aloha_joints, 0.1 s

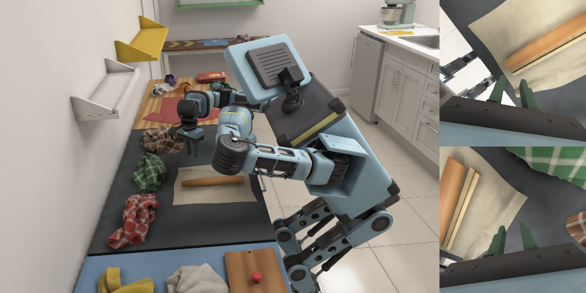R joints 128 32 -81 97 93 -102 19, 536 -143 870, 0 -2 -100, 73 -69 1, 30. L joints 141 11 -84 119 -73 90 -25, 339 -15 893, 0 -1 -100, 73 -68 0, 30. Torso joints 265. Base. Camera 476 1203 1600, -4 -88 -46, -100 7 -4
[2.459, 0.196, -1.474, 2.070, -1.273, 1.569, -0.437, 0.28, 2.242, 0.555, -1.405, 1.694, 1.631, -1.773, 0.332, 0.27, 0.265, 0.000, 0.000, 0.000]

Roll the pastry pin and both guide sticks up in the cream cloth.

[2.477, 0.138, -1.486, 2.035, -1.270, 1.549, -0.279, 0.28, 2.256, 0.550, -1.420, 1.662, 1.632, -1.764, 0.164, 0.27, 0.263, 0.000, 0.000, 0.000]
